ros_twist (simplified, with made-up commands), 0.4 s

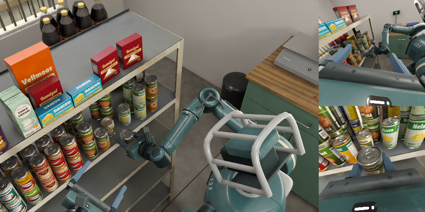R 526 85 1134, 95 -1 -31, -2 -100 -1, 52. L 307 332 1382, 38 -91 -17, -86 -28 -43, 110. Camera -104 544 2143, 47 -49 -73, -72 -69 0

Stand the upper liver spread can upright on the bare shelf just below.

right_twist: {linear: {x: -0.001, y: -0.001, z: -0.075}, angular: {x: 0.00, y: 0.00, z: 0.00}}
right_gripper: {position: 0.040}
left_twist: {linear: {x: 0.001, y: -0.001, z: -0.072}, angular: {x: 0.00, y: 0.00, z: 0.00}}
left_gripper: {position: 0.110}
